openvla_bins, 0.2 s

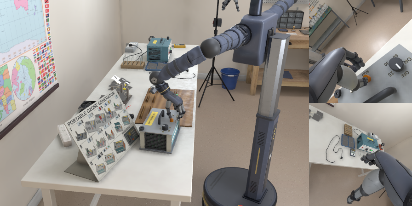R 562 -691 2346, 0 91 42, -83 -23 51, 96, tips 15 -12 123, 21 106 124, 4 106 125, -13 107 122, -28 104 102. L 103 71 1654, 0 91 42, -94 -14 30, 29, tips 15 -25 125, 24 -69 125, 7 -69 125, -10 -40 66, -22 -39 59. Base. Camera 909, 0 -91 -42

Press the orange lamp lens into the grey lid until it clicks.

128 128 128 128 128 128 255 128 128 128 128 128 128 128 128 128 128 128 128 128 128 128 121 128 131 128 128 128 76 128 128 128 128 128 128 128 128 128 128 128 128 128 128 128 128 128 128
